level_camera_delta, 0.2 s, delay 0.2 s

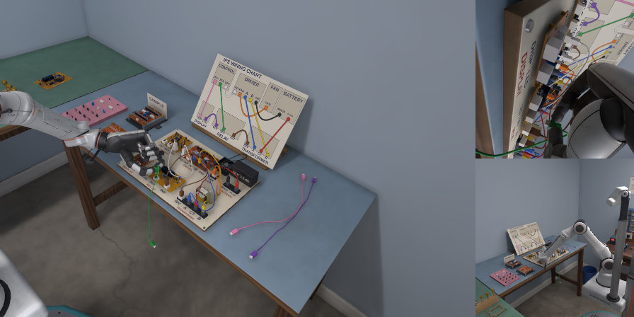R -188 833 837, 74 29 -60, 63 1 78, 0, tips 21 52 155, 26 81 156, 9 64 89, -14 61 79, -31 60 72. Base. Camera 1719, 7 66 74, 99 -11 0

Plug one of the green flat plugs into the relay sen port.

R472478490505503503500t502507497i501494497m500500500r500500500l501500500
